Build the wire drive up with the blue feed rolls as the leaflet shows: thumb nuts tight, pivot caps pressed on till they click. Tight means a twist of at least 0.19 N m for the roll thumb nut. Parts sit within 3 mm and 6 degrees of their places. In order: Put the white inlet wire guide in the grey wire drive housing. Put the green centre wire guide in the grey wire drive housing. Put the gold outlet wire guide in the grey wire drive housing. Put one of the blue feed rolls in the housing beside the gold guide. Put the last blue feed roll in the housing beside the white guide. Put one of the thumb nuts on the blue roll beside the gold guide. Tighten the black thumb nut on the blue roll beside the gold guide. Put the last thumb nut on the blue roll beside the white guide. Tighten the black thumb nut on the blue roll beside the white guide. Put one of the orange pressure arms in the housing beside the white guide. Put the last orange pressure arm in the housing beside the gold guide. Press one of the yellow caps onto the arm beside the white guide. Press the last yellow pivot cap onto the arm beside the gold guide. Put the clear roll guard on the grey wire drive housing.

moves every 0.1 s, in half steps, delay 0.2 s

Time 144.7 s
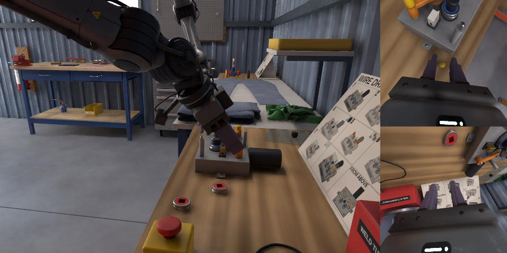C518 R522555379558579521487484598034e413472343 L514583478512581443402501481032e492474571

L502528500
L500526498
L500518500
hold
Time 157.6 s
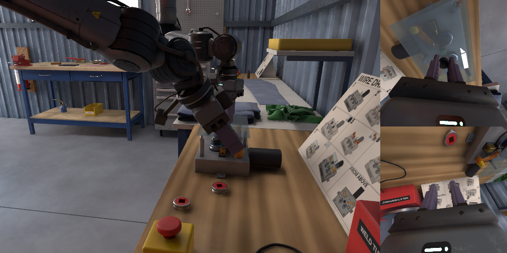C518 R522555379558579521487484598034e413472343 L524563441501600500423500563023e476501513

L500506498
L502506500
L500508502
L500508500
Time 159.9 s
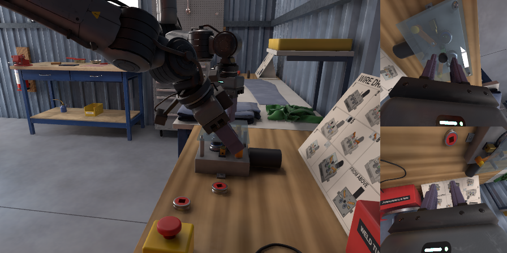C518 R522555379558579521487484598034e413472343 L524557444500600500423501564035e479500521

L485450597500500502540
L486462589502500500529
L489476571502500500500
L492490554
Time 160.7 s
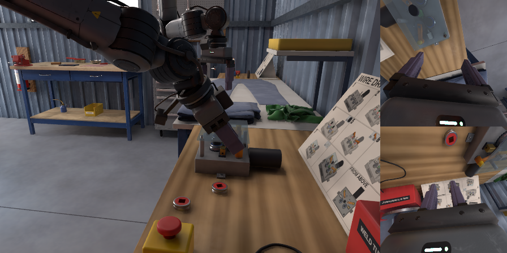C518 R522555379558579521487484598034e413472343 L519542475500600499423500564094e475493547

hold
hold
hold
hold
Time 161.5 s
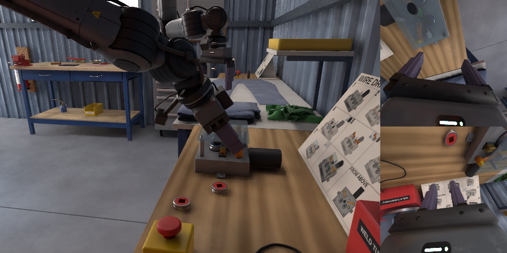C518 R522555379558579521487484598034e413472343 L519542475500600500423500564094e475493547

hold
hold
hold
hold
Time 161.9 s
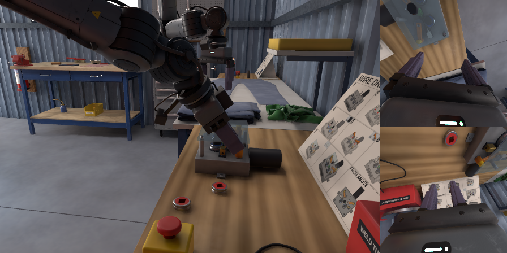C518 R522555379558579521487484598034e413472343 L519542475500600500423500564094e475493547

done
